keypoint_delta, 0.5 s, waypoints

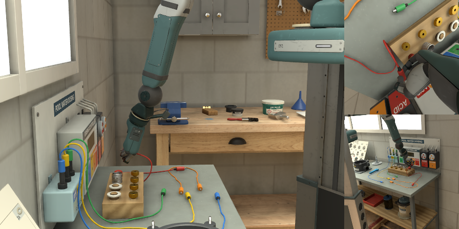R -159 357 1348, -42 55 72, -15 74 -65, 2, tips 18 35 106, 18 59 107, 6 45 63. Base. Camera 463, 0 17 99, 100 0 0

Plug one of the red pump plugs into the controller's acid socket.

R452511489463502475473497482t502511494i502490495m500500500 B500500500
